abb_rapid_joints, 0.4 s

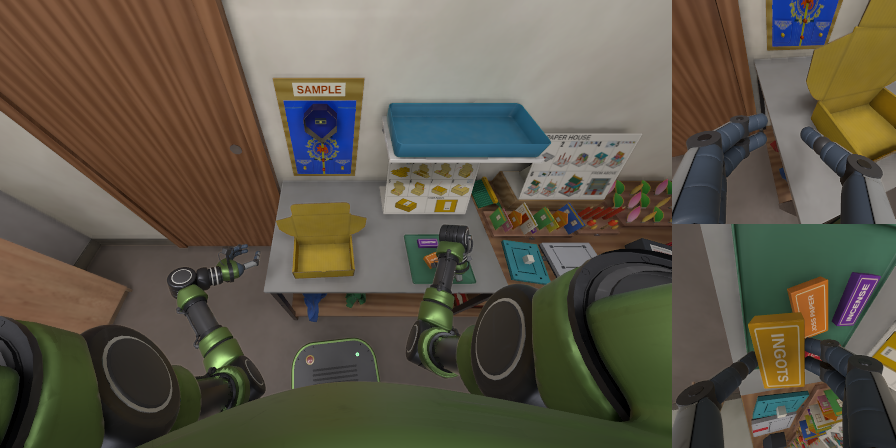R joints 31 1 96 -32 -108 -35, 397 -499 882, 23 -33 -92, 97 11 20, 45, tips 0 -34 145, 12 28 146, -12 28 147. L joints 37 -5 96 67 -105 15, 502 278 952, 78 -38 -50, -43 -90 0, 36, tips 0 27 145, 12 -26 146, -12 -26 147. Torso joints 733. Base. Head -6 57. Camera 102 -7 1725, 54 -5 -84, -10 -99 0
T_ROB_R: MoveAbsJ [30.6,0.9,95.6,-32.3,-108.4,-35.1], vmax, fine, tool0;
T_ROB_R: g_MoveTo 44.8;
T_ROB_R: Set_thumb [0.0,-34.3,145.0];
T_ROB_R: Set_index [11.5,27.6,146.4];
T_ROB_R: Set_middle [-11.5,27.5,146.6];
T_ROB_L: MoveAbsJ [36.6,-5.4,96.1,67.0,-105.4,14.7], vmax, fine, tool0;
T_ROB_L: g_MoveTo 36.1;
T_ROB_L: Set_thumb [0.0,27.0,145.4];
T_ROB_L: Set_index [11.5,-26.1,146.4];
T_ROB_L: Set_middle [-11.5,-26.2,146.7];
Set_torso [732.9];
Set_base [0.0,0.0,0.0];
Set_head [-5.8,57.3];

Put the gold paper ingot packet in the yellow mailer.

T_ROB_R: MoveAbsJ [15.2,-7.9,106.0,-34.8,-106.2,-35.2], vmax, fine, tool0;
T_ROB_R: g_MoveTo 30.1;
T_ROB_R: Set_thumb [0.0,-25.6,143.5];
T_ROB_R: Set_index [11.5,21.0,145.4];
T_ROB_R: Set_middle [-11.5,20.7,145.6];
T_ROB_L: MoveAbsJ [36.5,-5.4,96.0,67.0,-105.4,14.7], vmax, fine, tool0;
T_ROB_L: Set_thumb [0.0,27.5,145.3];
T_ROB_L: Set_index [11.5,-26.5,146.3];
T_ROB_L: Set_middle [-11.5,-26.5,146.6];
Set_head [-5.6,57.3];
